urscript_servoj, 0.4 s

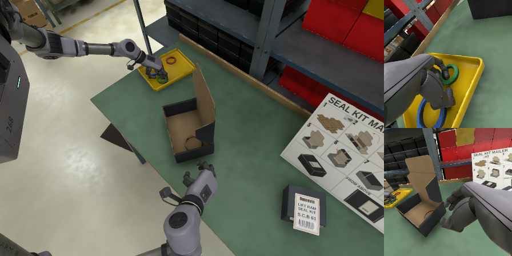R joints -3 23 95 -102 61 165, 432 -149 177, -13 70 -70, 96 28 10, 29, tips 15 25 124, 23 70 125, 5 69 125, -13 69 122, -33 70 109. L joints -12 42 67 -95 33 121, 400 463 2, 4 -1 -100, -96 26 -4, 13, tips 16 -27 107, 23 -66 109, 5 -43 74, -11 -40 66, -27 -38 59. Torso joints 617. Base. Camera 400 -399 841, 9 52 -85, 96 -27 -6
servoj([-0.0524, 0.4064, 1.6519, -1.7883, 1.0638, 2.8781]) # right
rq_move(177) # right
set_thumb([0.015, 0.025, 0.124]) # right
set_index([0.023, 0.070, 0.125]) # right
set_middle([0.005, 0.069, 0.125]) # right
set_ring([-0.013, 0.069, 0.122]) # right
set_little([-0.033, 0.070, 0.109]) # right
servoj([-0.2017, 0.7253, 1.1739, -1.6521, 0.5818, 2.1125]) # left
rq_move(221) # left
set_thumb([0.016, -0.027, 0.107]) # left
set_index([0.023, -0.066, 0.109]) # left
set_middle([0.005, -0.043, 0.074]) # left
set_ring([-0.011, -0.040, 0.066]) # left
set_little([-0.027, -0.038, 0.059]) # left
set_torso([0.617])
set_base([0.000, 0.000, 0.0000])

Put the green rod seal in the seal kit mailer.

servoj([-0.0518, 0.4077, 1.6520, -1.7874, 1.0643, 2.8790]) # right
rq_move(176) # right
set_index([0.022, 0.070, 0.125]) # right
set_little([-0.032, 0.070, 0.109]) # right
servoj([-0.2022, 0.7232, 1.1736, -1.6549, 0.5786, 2.1117]) # left
rq_move(241) # left
set_thumb([0.016, -0.032, 0.108]) # left
set_index([0.023, -0.060, 0.109]) # left
set_ring([-0.012, -0.040, 0.065]) # left
